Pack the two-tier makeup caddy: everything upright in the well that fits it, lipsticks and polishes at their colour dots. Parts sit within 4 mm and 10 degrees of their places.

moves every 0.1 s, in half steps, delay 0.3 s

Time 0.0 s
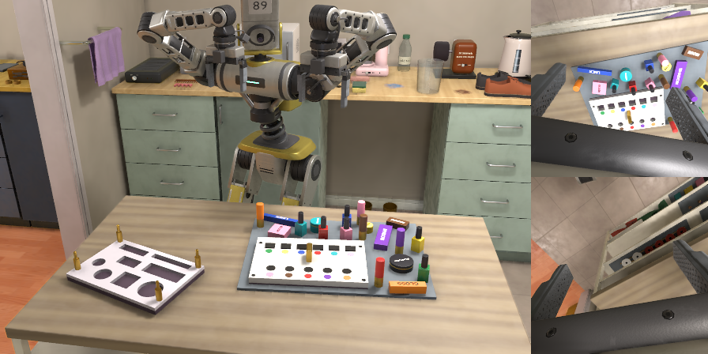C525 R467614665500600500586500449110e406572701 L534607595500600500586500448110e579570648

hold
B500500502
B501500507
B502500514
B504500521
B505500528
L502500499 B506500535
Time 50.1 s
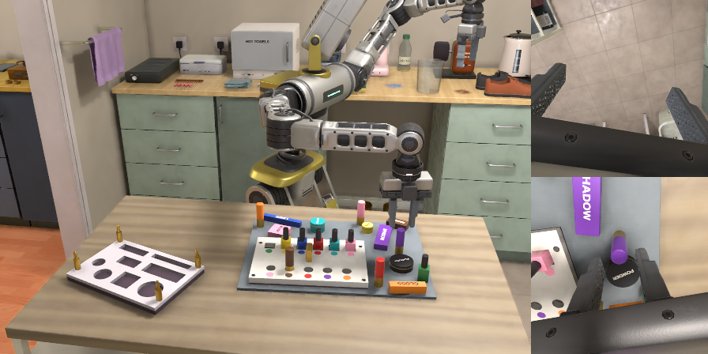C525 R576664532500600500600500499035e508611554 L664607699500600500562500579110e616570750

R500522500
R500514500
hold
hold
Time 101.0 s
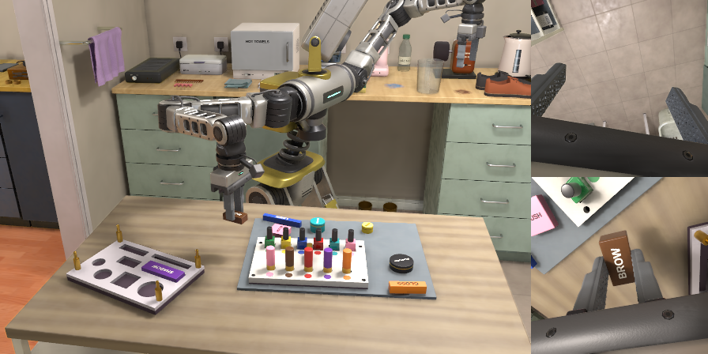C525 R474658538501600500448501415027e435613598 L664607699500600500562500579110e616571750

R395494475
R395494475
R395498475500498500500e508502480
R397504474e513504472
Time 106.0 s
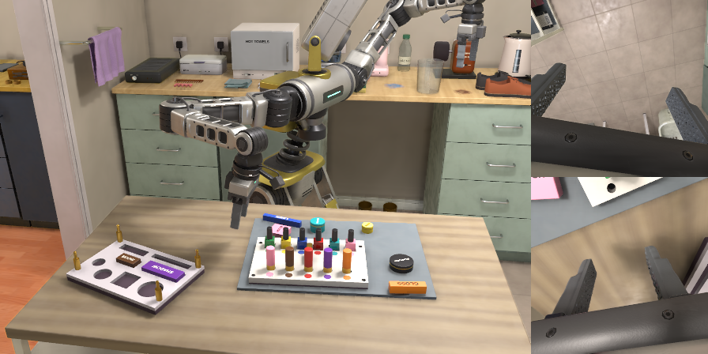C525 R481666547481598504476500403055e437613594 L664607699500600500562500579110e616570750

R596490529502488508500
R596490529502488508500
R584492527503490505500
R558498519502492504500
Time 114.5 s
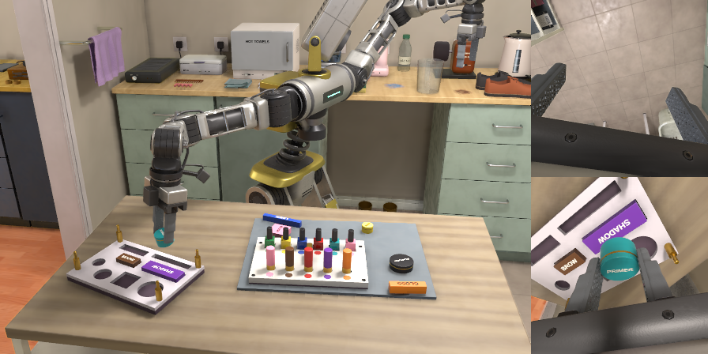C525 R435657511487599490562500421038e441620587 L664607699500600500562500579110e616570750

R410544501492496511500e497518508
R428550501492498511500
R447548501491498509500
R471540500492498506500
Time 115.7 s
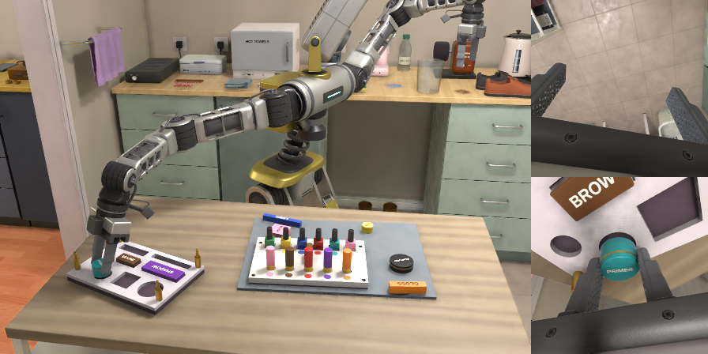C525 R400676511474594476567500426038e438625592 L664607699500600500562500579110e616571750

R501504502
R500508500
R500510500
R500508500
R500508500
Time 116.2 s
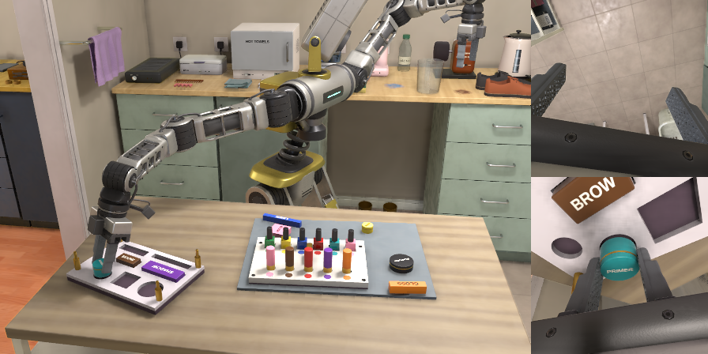C525 R400676511474594477567500426038e438625593 L664607699500600500562500579110e616571750

R500508500
hold
hold
R500500500500500500509
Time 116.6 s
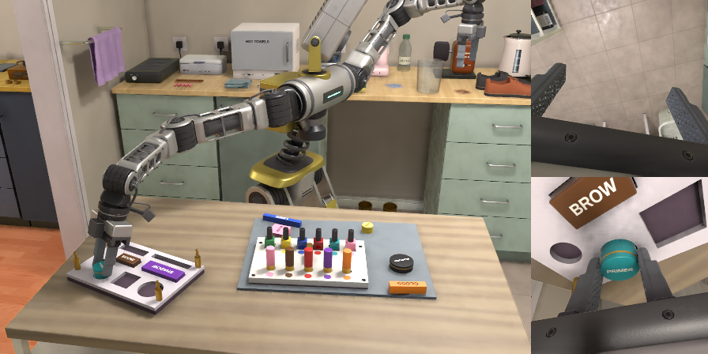C525 R400678511474594477567500426038e438626592 L664607699500600500562500579110e616571750

hold
hold
hold
hold
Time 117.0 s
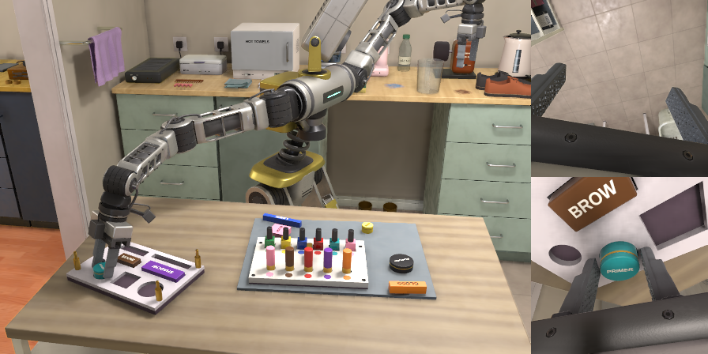C525 R400678511474594476567500426047e438626592 L664607699500600500562500579110e616571750

R500488500
R502474499
R515466508500504500500
R534468519500508500482e485496529
R557478535500516500500e480500541
R579490544500522500500e480504547
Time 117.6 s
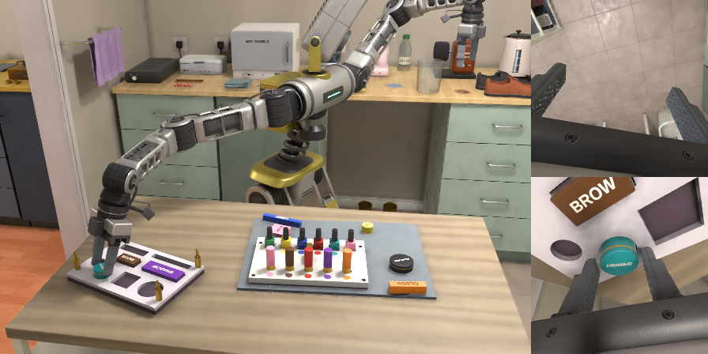C525 R400676511474594476567500426047e438625593 L664607699500600500562500579110e616571750

R589498551500526500500e484504541
R592502554502530499500e490502529
R593502555502532499500e493504523
R592502554502530499500e496504515
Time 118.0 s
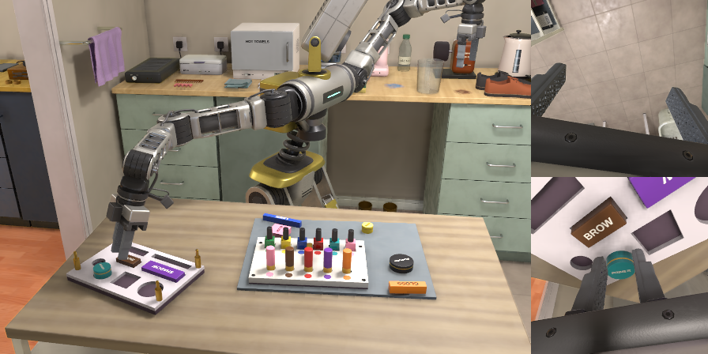C525 R412671518471593479558500419029e434624601 L664607699500600500562500579110e616570750

R592504554502530499500e498500505
R594504553501532497500e499492498
R594502553499532498500e503472488
R594500553502530499500e505452482 Le501498502
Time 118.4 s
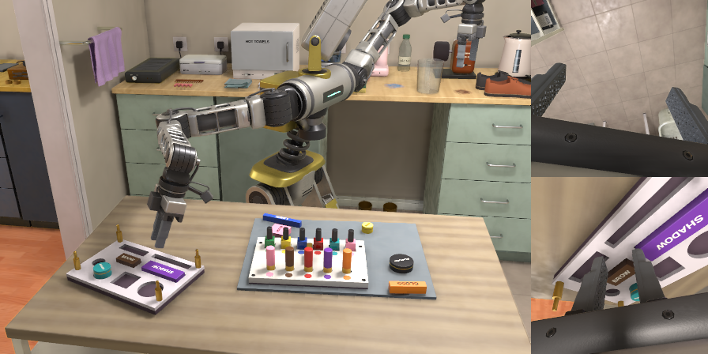C525 R432670530467593486539500408029e432625607 L664607699500600500562500579110e616570750

R595502555502530499500e509442473
R595504555502532499500e516448464
R595502555502532499500e518462458
R594502553501530497500e522468454
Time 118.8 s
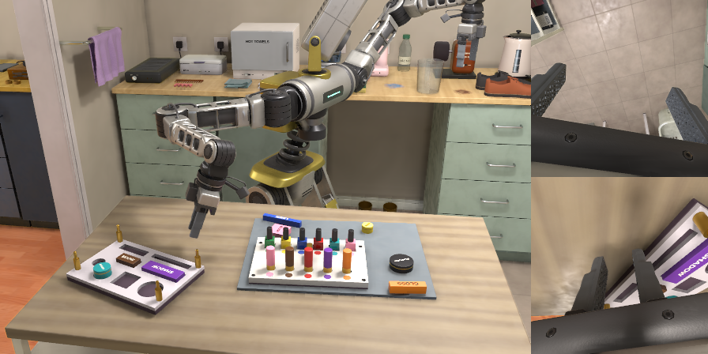C525 R452671542465593494516499401029e432619605 L664607699500600500562500579110e616570750

R596504552501530497500e529486444
R597504554502532499500e532500438
R595502555502532499500e540504435
R594502553502530499500
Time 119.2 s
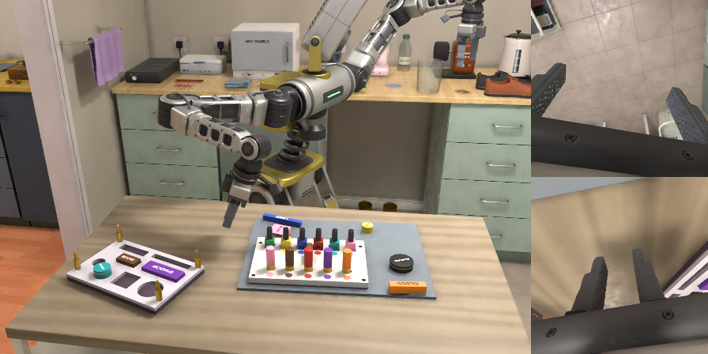C525 R473671554464593502493499400029e436610597 L664607699500600500562500579110e616570750

R585506548500528500500
R575512542500526500500
R552516530502518499500
R527520516501510497500
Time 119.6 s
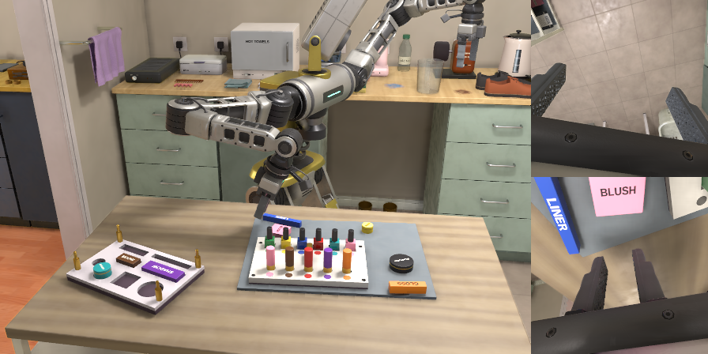C525 R494671566466593511470500404029e445611583 L664607699500600500562500579110e616570750

R510516506499506498500
hold
R500500500
hold
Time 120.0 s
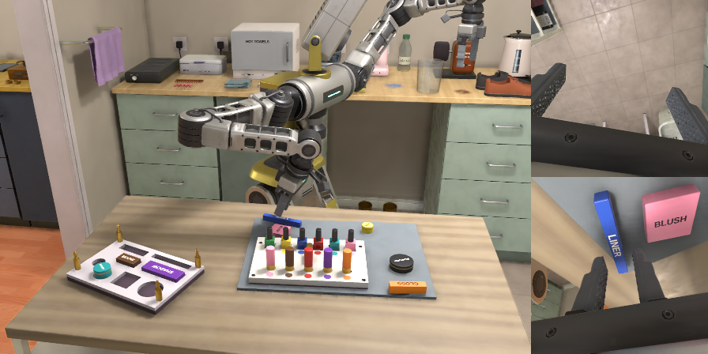C525 R505675572468593515458500409029e452615574 L664607699500600500562500579110e616570750

hold
R499510498
R501522497
R502522499
R500516500
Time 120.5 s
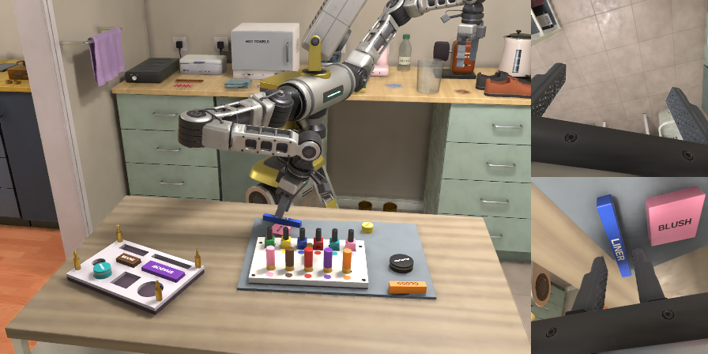C525 R506676573468594515457500410029e452615574 L664607699500600500562500579110e616570750

hold
hold
R500500500500500500482
hold
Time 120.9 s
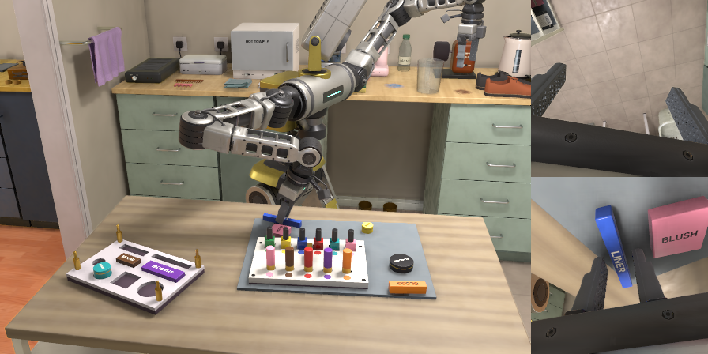C525 R506680572468594515456500410029e453615573 L664607699500600500562500579110e616570750

hold
hold
hold
R500488500
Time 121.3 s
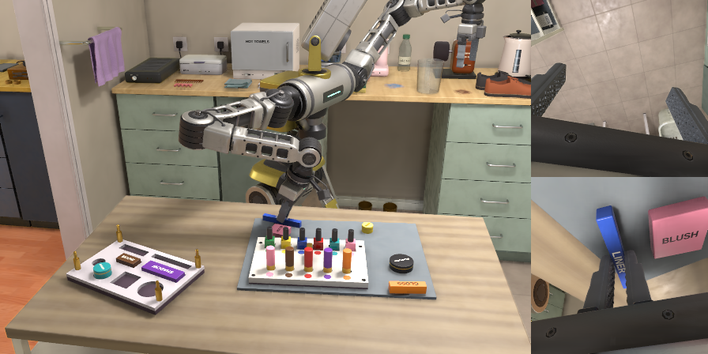C525 R506680572468594515456500410013e453615573 L664607699500600500562500579110e616570750

R497472499
R483456488
R463444473
R442454457500502500500
R425472445
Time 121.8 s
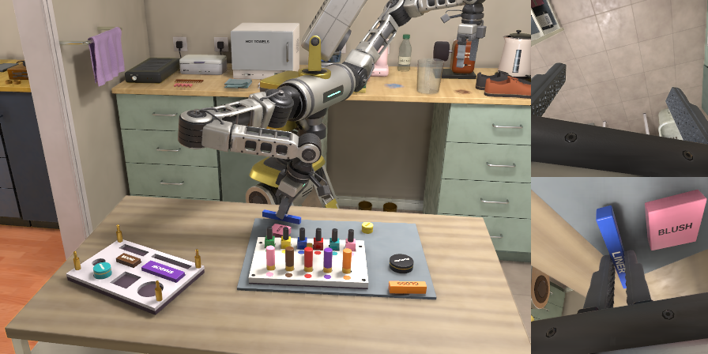C525 R505676572468594515457500410013e452615573 L664607699500600500562500579110e616570750

R416482440501502502500e467462551
R414482441501502502500e480456543
R416482440500502500500e489452536
R417484438e493462528
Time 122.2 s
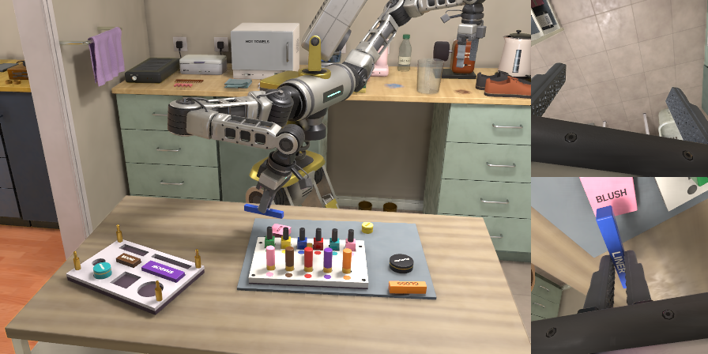C525 R491667562469594516455500410013e445610583 L664607699500600500562500579110e616570750

R417484438498502501500
R416484440
R416482440498502501500
R416482440500502500500
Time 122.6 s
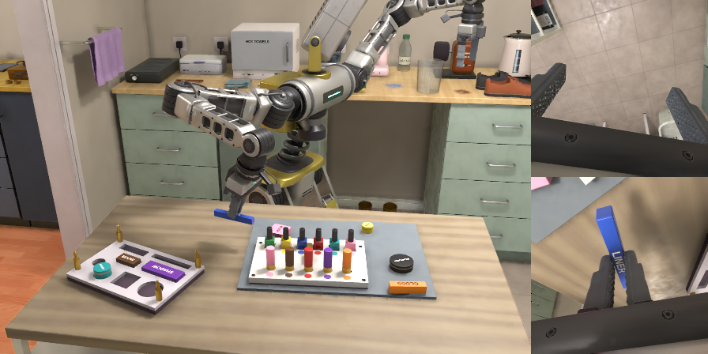C525 R473663548469594517454501411013e441601591 L664607699500600500562500579110e616571750

R418486439500502500500
R421488440e509512478
R431508449499502503500e510518475
R445534460e511522472
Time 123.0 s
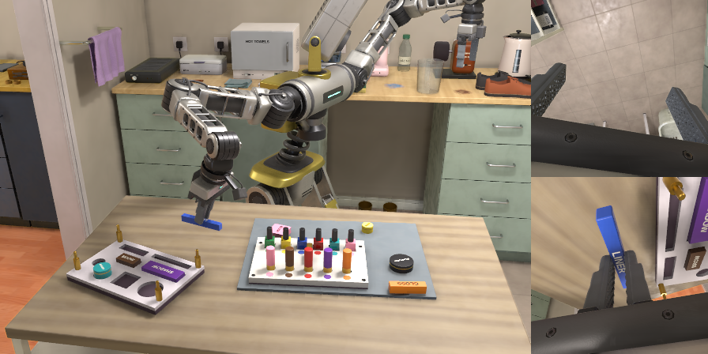C525 R454659535470594518452501412013e441599591 L664607699500600500562500579110e616571750

R464558471500502500500
R483572484
R495562494
R499542498498500501500
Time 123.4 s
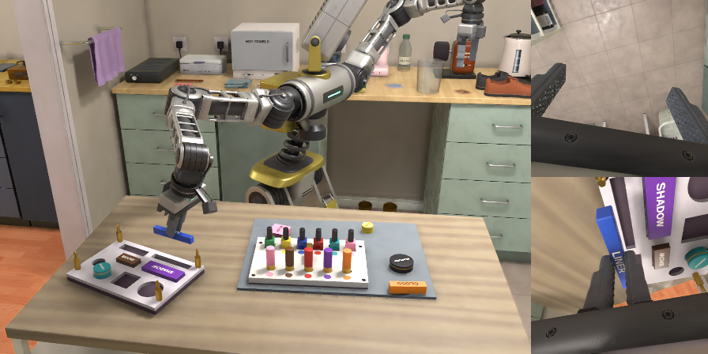C525 R440663525469593518450500413013e444602586 L664607699500600500562500579110e616571750

R500522500
hold
hold
hold
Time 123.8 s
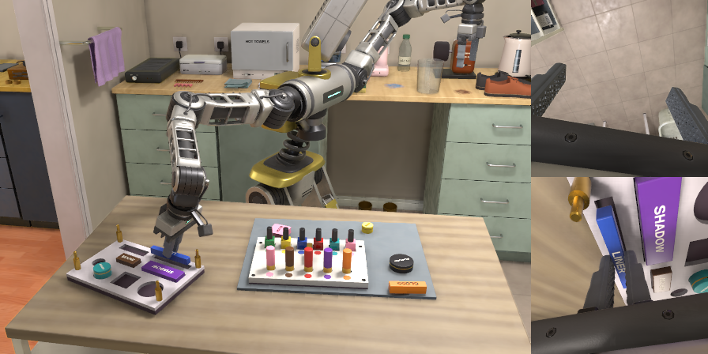C525 R438675523470594518450500413013e445606583 L664607699500600500562500579110e616571750

hold
R500502500
R500506500
R502508499
R502508499
R500508500
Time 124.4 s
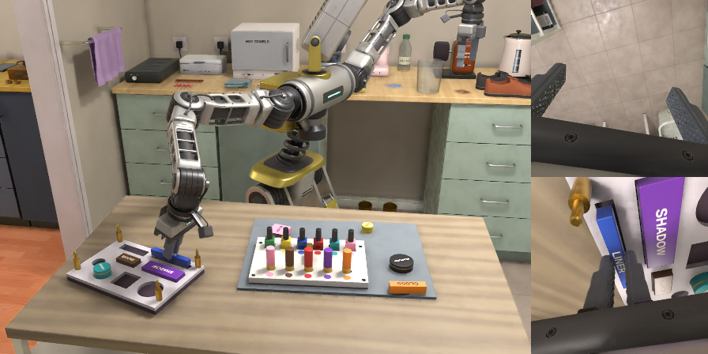C525 R438676523470594518450500413013e445606583 L664607699500600500562500579110e616571750

R500508500
R500508500
R500506500
R498504501
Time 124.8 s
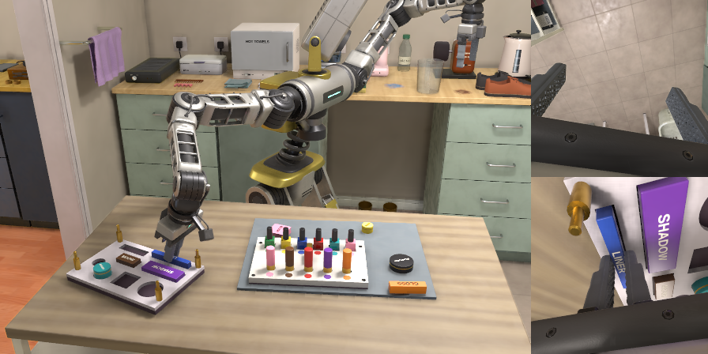C525 R438677523470594518450500413013e446606582 L664607699500600500562500579110e616571750

hold
hold
R500502500500500500508
hold
R499500498
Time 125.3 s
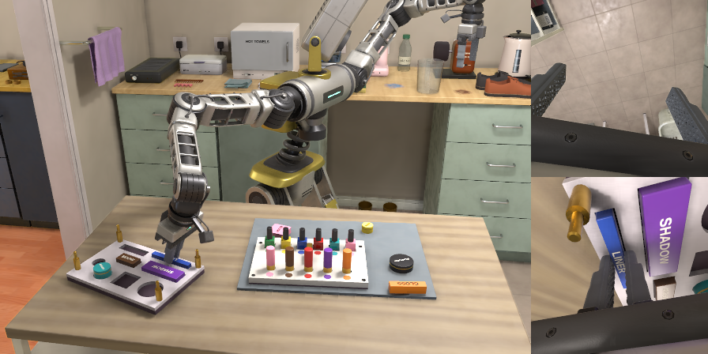C525 R438678523470594518450500413013e446606582 L664607699500600500562500579110e616571750

R500486500
R503470501500502500524
R520452506499502498500
R544438512497502495500
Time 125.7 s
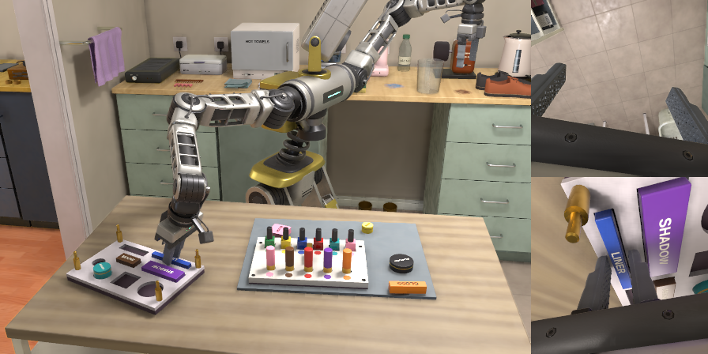C525 R438678523470594518450500413021e446606582 L664607699500600500562500579110e616571750

R568446521497504493500e488490521
R590464526496506491500e490498516
R602480529493506490500e494498510
R605490530493506490500e497502504
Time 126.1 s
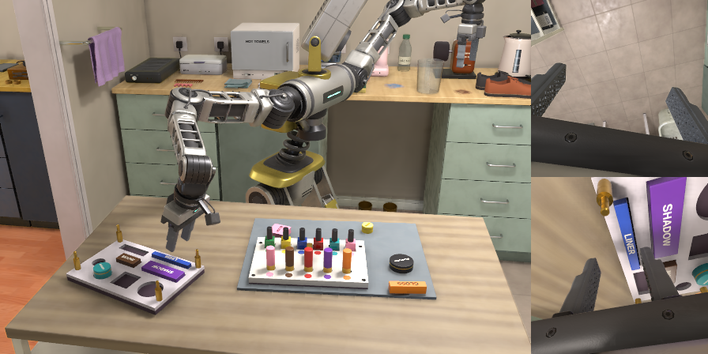C525 R445667525472595517448500414045e444603585 L664607699500600500562500579110e616571750

R606494531495506489500
R605496530495506489500
R605496530495506489500
R605494530493508490500
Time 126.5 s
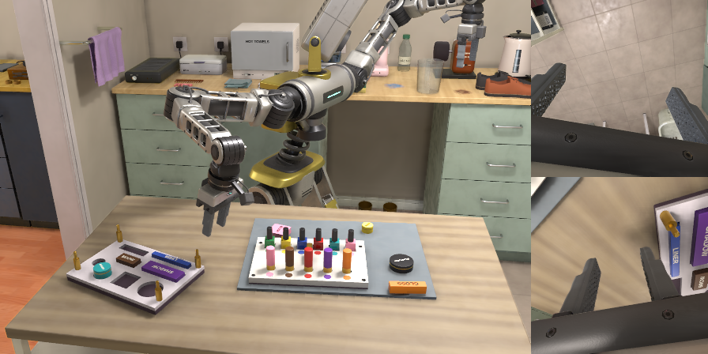C525 R467663532479597513445499417045e443603587 L664607699500600500562500579110e616571750

R605494530492508488500
R605494530492506488500
R605494530493506490500
R605494530495506489500
